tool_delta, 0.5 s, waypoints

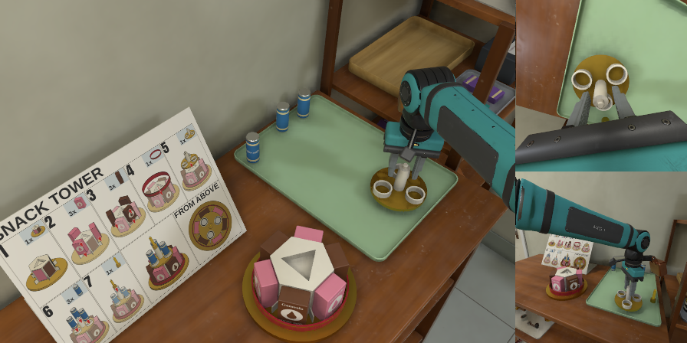R 311 840 744, 0 100 -1, -98 0 18, 40. Camera 918, -1 75 66, 100 1 0

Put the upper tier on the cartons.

R500500506500500500479
